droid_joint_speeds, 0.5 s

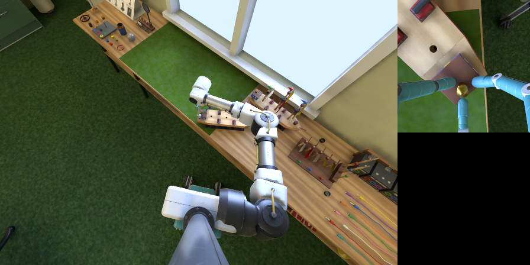R joints 75 5 -94 78 77 -81 -39, 579 112 130, -1 1 -100, -40 92 1, 27, tips 0 -20 199, 18 10 199, -18 10 199. Torso joints 475. Base. Camera 34 9 1194, 35 8 -93, 21 -98 0

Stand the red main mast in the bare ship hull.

[0.14, 0.32, 0.09, 0.46, 0.10, -0.15, 0.27, 0.84, 0.000, 0.000, 0.000, 0.000, 0.000, 0.000, 0.000, 0.000, 0.000, 0.000, 0.000, 0.000, 0.000]
